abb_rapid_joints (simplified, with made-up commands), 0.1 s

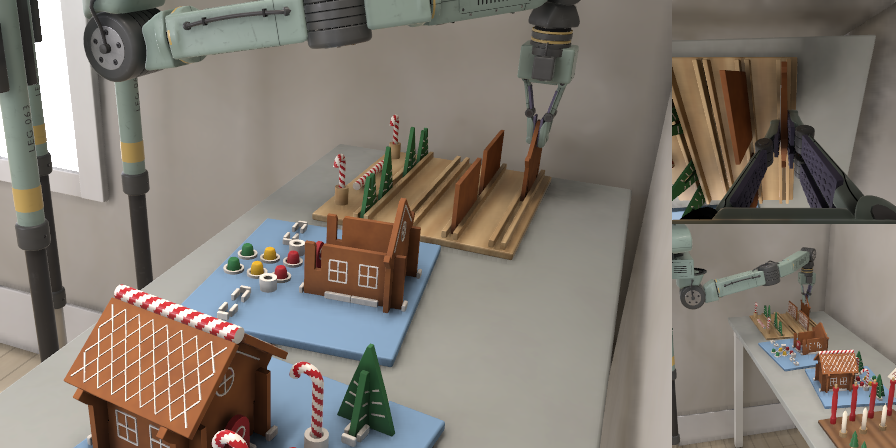R joints 4 102 -93 49 -79 96 -44, 856 242 113, 0 0 -100, 100 -2 0, 7. Torso joints 619. Base. Camera 1005 -1017 474, -34 85 -40, 92 39 3
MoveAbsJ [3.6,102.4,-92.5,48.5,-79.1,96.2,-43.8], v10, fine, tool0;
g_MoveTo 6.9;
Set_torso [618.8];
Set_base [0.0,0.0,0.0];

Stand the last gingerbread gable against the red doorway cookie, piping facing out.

MoveAbsJ [2.6,104.2,-91.9,46.3,-78.5,98.2,-44.8], v150, fine, tool0;
g_MoveTo 7.8;
Set_base [0.0,-0.1,0.0];
